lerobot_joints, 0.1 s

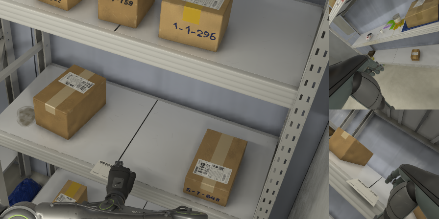R joints -49 78 134 -36 -60 115, 363 -635 981, 52 -31 -80, 69 -40 61, 71, tips 18 -5 148, 18 116 149, 7 52 89, -12 48 79, -26 46 71. L joints 44 57 97 54 -100 18, 687 495 1183, 0 0 -100, -100 0 0, 114, tips 18 13 147, 25 -124 148, 5 -124 149, -15 -125 145, -33 -123 122. Torso joints 781. Camera -718 -222 2394, 66 -34 -67, -39 -92 8
{"right_j1.pos": -49.4, "right_j2.pos": 78.3, "right_j3.pos": 133.7, "right_j4.pos": -36.3, "right_j5.pos": -59.8, "right_j6.pos": 115.4, "right_grip.pos": 62, "right_thumb_x.pos": 18.3, "right_thumb_y.pos": -5.4, "right_thumb_z.pos": 148.0, "right_index_x.pos": 18.0, "right_index_y.pos": 115.6, "right_index_z.pos": 148.9, "right_middle_x.pos": 7.1, "right_middle_y.pos": 51.7, "right_middle_z.pos": 88.6, "right_ring_x.pos": -11.7, "right_ring_y.pos": 47.9, "right_ring_z.pos": 78.5, "right_little_x.pos": -25.7, "right_little_y.pos": 46.0, "right_little_z.pos": 71.0, "left_j1.pos": 44.4, "left_j2.pos": 56.5, "left_j3.pos": 97.0, "left_j4.pos": 53.9, "left_j5.pos": -100.1, "left_j6.pos": 17.7, "left_grip.pos": 100, "left_thumb_x.pos": 17.9, "left_thumb_y.pos": 12.6, "left_thumb_z.pos": 147.0, "left_index_x.pos": 25.1, "left_index_y.pos": -124.1, "left_index_z.pos": 148.4, "left_middle_x.pos": 4.8, "left_middle_y.pos": -124.5, "left_middle_z.pos": 149.1, "left_ring_x.pos": -14.9, "left_ring_y.pos": -125.3, "left_ring_z.pos": 144.6, "left_little_x.pos": -33.4, "left_little_y.pos": -122.9, "left_little_z.pos": 122.4, "t1.pos": 780.6}

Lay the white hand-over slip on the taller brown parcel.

{"right_j1.pos": -46.4, "right_j2.pos": 65.4, "right_j3.pos": 130.6, "right_j4.pos": -48.8, "right_j5.pos": -54.5, "right_j6.pos": 112.1, "right_grip.pos": 50, "right_thumb_x.pos": 18.3, "right_thumb_y.pos": 5.6, "right_thumb_z.pos": 148.0, "right_index_x.pos": 18.0, "right_index_y.pos": 105.7, "right_index_z.pos": 148.9, "right_middle_x.pos": 6.9, "right_middle_y.pos": 51.5, "right_middle_z.pos": 89.3, "right_ring_x.pos": -11.7, "right_ring_y.pos": 48.2, "right_ring_z.pos": 79.0, "right_little_x.pos": -25.5, "right_little_y.pos": 46.1, "right_little_z.pos": 71.0, "left_j1.pos": 44.4, "left_j2.pos": 56.6, "left_j3.pos": 97.1, "left_j4.pos": 53.9, "left_j5.pos": -100.1, "left_j6.pos": 17.7, "left_grip.pos": 100, "left_thumb_x.pos": 17.9, "left_thumb_y.pos": 12.6, "left_thumb_z.pos": 147.0, "left_index_x.pos": 25.1, "left_index_y.pos": -124.1, "left_index_z.pos": 148.4, "left_middle_x.pos": 4.8, "left_middle_y.pos": -124.5, "left_middle_z.pos": 149.1, "left_ring_x.pos": -15.0, "left_ring_y.pos": -125.3, "left_ring_z.pos": 144.6, "left_little_x.pos": -33.4, "left_little_y.pos": -122.9, "left_little_z.pos": 122.4, "t1.pos": 780.7}
